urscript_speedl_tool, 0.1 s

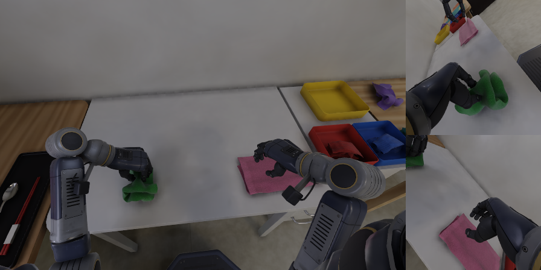R 179 492 276, -11 98 18, -48 -21 85, 32, tips 15 23 124, 21 70 125, 4 70 125, -13 71 122, -27 73 109. L -189 557 268, 4 100 1, -97 4 -23, 13, tips 14 -20 124, 21 -48 125, 8 -48 126, -12 -48 123, -28 -49 109. Base. Head -6 52. Camera 1369, 0 78 62, 100 0 0

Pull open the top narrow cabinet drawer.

speedl(in_tool([0.003, -0.003, -0.003, 0.00, 0.00, 0.00]), a=5) # right
rq_move(170) # right
set_thumb([0.000, 0.000, 0.000]) # right
set_index([0.000, 0.000, 0.000]) # right
set_middle([0.000, 0.000, 0.000]) # right
set_ring([0.000, 0.000, 0.000]) # right
set_little([0.000, 0.000, 0.000]) # right
speedl(in_tool([0.015, -0.018, -0.083, 0.07, 0.00, -0.50]), a=5) # left
rq_move(254) # left
set_thumb([0.000, -0.010, 0.001]) # left
set_index([0.000, 0.000, 0.000]) # left
set_middle([0.000, 0.000, 0.000]) # left
set_ring([0.000, 0.000, 0.000]) # left
set_little([0.000, 0.000, 0.000]) # left
set_base([0.000, 0.000, 0.00])
set_head([0.00, 0.00])
